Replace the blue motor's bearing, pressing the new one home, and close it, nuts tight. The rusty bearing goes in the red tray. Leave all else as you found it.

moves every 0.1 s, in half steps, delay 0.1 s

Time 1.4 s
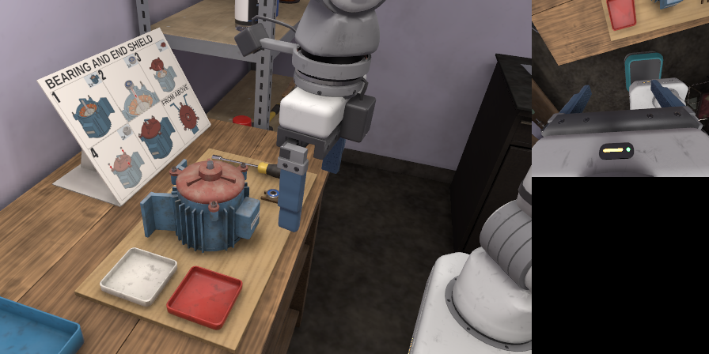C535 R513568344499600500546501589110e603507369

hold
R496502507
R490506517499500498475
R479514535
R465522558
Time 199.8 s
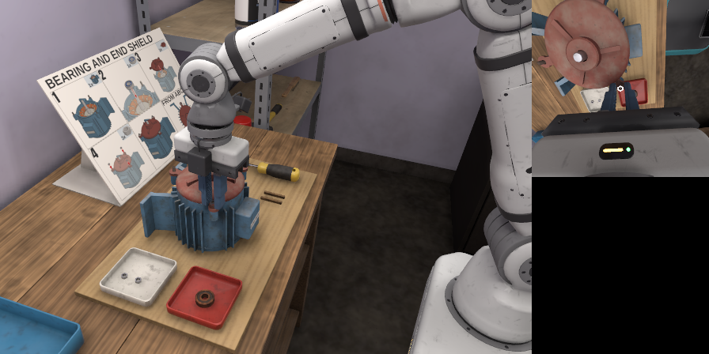C535 R480612392500600500595500468014e563517377

R500500500498378501500
R500500500498378499500
R500500500500378500500
R500498500500378500500
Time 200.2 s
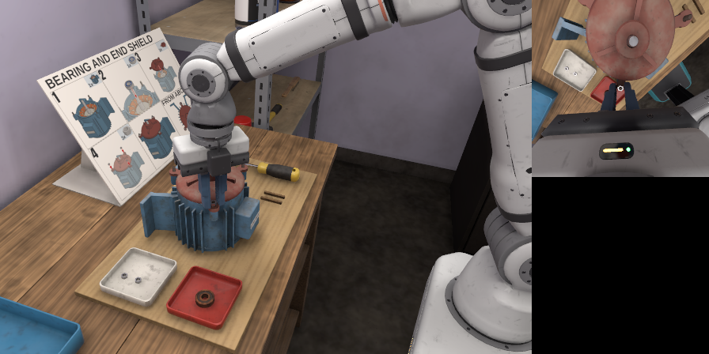C535 R480612392500600500585500553014e563517377

R502498499498378501500
R500500500498378501500
R500500500500378500500
R500500500500378500500
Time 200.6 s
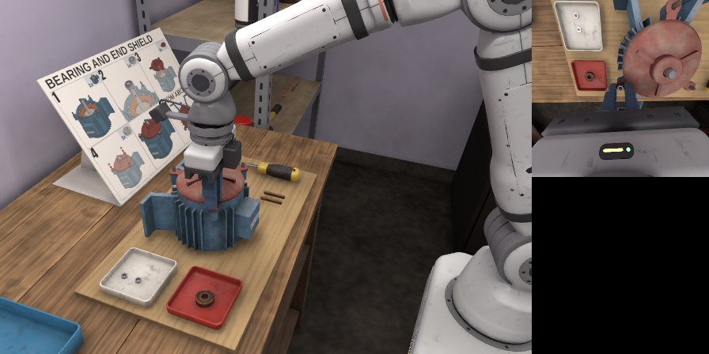C535 R480612392500600500514500599014e563516377

R500500500500378500500
R500500500498378501500
R500498500498378501500
R500498500500378500500
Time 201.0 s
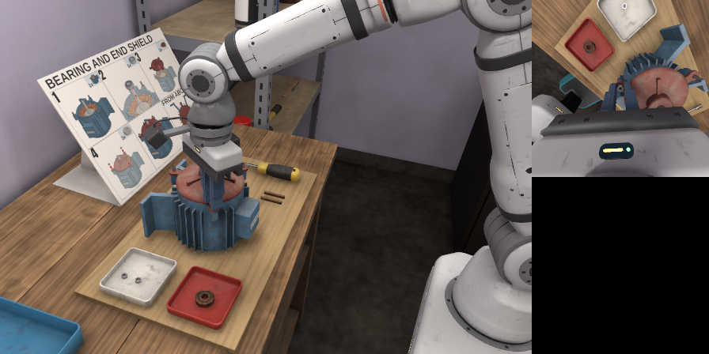C535 R480612392500600500432500574014e563517377

R500500500500378500500
R502500499500378500500
R500500500498384501500
R500498500498414501500
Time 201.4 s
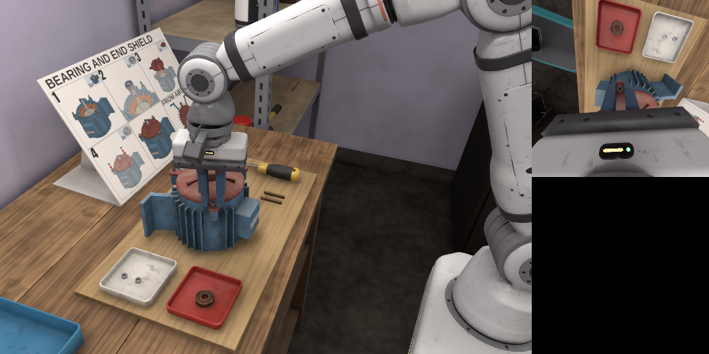C535 R480612392500600500400500495014e563517377

R500498500500448500486
R500500500500474500500
R502500499
hold
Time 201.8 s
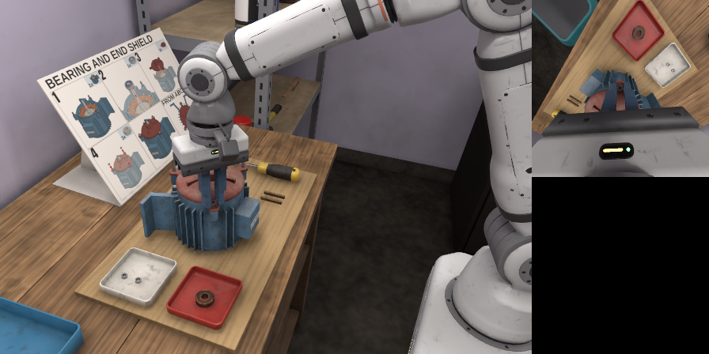C535 R480611392500600500412500452010e563517377

hold
hold
hold
R500500500500528500500
